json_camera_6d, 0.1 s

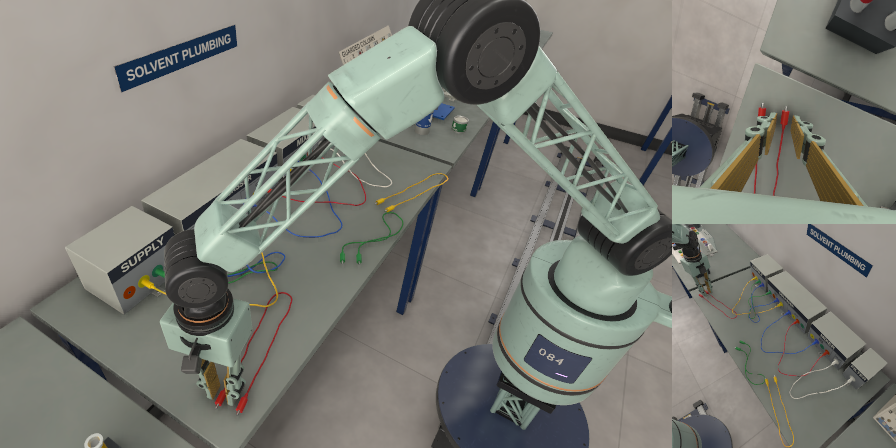R -220 320 850, -5 76 65, -96 -22 17, 30. Camera 1651, 5 -76 -65
{"arm": {"position": [-0.220, 0.320, 0.850], "rotation": [-0.273, 0.616, -0.739, -0.960, -0.218, 0.174], "gripper": 0.030}}

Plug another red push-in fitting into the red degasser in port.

{"arm": {"position": [-0.220, 0.320, 0.850], "rotation": [-0.273, 0.616, -0.739, -0.960, -0.218, 0.173], "gripper": 0.000}}
